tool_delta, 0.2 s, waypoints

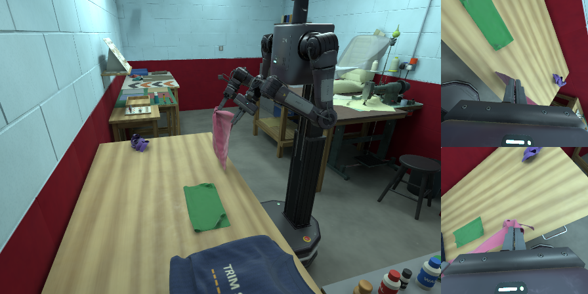R -3 377 1322, -53 82 -22, 6 30 95, 2. L 64 378 1097, -57 82 -7, -76 -49 42, 2. Base. Camera 1463, 0 42 91, 100 0 0

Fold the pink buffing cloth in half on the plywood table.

R483509506498496505499 L489483507503497500498 B500500500
